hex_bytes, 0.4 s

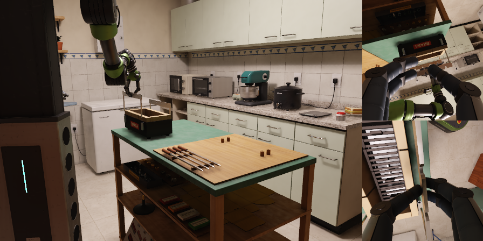R -311 185 1728, -14 99 -11, -84 -17 -52, 0, tips 0 -8 144, 12 8 146, -12 8 145. L -618 151 1462, 57 60 56, -45 -34 83, 16, tips 0 17 146, 12 -15 146, -12 -16 146. Base. Camera 440, 0 20 98, 100 2 0

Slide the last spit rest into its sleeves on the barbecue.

7FC7E3888800800800FFF800800800800800800800800800800800800800800800E17800800800800800800800800800800800800
